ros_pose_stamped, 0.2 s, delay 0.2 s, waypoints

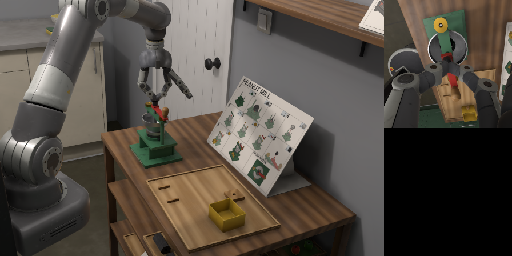R 654 217 244, 0 0 -100, 82 -58 0, 0, tips 0 -9 175, 30 111 168, 0 8 177, -30 117 163. Camera -350 -863 855, 67 60 -45, 68 -73 4
pose: {position: {x: 0.6540, y: 0.2174, z: 0.2439}, orientation: {x: 0.888, y: 0.461, z: 0.002, w: 0.000}}
gripper: {position: 0.0000}
thumb: {thumb_x: 0.0000, thumb_y: -0.0090, thumb_z: 0.1753}
index: {index_x: 0.0303, index_y: 0.1114, index_z: 0.1680}
middle: {middle_x: 0.0000, middle_y: 0.0081, middle_z: 0.1773}
ring: {ring_x: -0.0303, ring_y: 0.1166, ring_z: 0.1633}

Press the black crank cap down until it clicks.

pose: {position: {x: 0.6539, y: 0.2177, z: 0.2272}, orientation: {x: 0.888, y: 0.461, z: 0.001, w: 0.001}}
gripper: {position: 0.0005}
thumb: {thumb_x: 0.0000, thumb_y: -0.0059, thumb_z: 0.1743}
index: {index_x: 0.0303, index_y: 0.1103, index_z: 0.1681}
middle: {middle_x: 0.0000, middle_y: 0.0020, middle_z: 0.1752}
ring: {ring_x: -0.0303, ring_y: 0.1097, ring_z: 0.1686}
